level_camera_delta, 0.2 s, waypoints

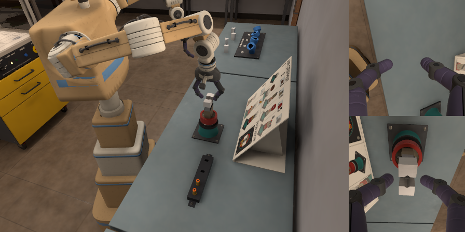R 91 572 790, 6 98 17, -93 -1 36, 38, tips 0 -27 146, 0 27 147. L 76 601 1221, 40 91 -4, 84 -39 -38, 40, tips 0 28 146, 0 -28 147. Base. Camera 780, -5 64 77, 100 7 0

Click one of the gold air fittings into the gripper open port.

R470490400497526475472t500511499i500487498 L500500500500500500499t500500499i500501499 B500500501
